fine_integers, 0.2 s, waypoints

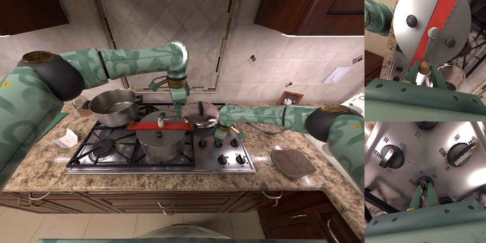R 513 -201 35, 0 1 -100, -86 51 0, 13. L 509 21 262, -1 0 -100, 98 22 -1, 31. Base. Head 0 45. Camera 111 1 596, 71 0 -71, 0 -100 0
51261,-20135,3519,-15501,27292,65,1280,50927,2068,26208,-19617,-24446,40,3112,0,0,0,13,7845

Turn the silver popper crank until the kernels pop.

51404,-20380,3519,-15433,27369,50,0,55922,6075,26208,-7740,-30474,-37,3107,-1,8,4,15,7845
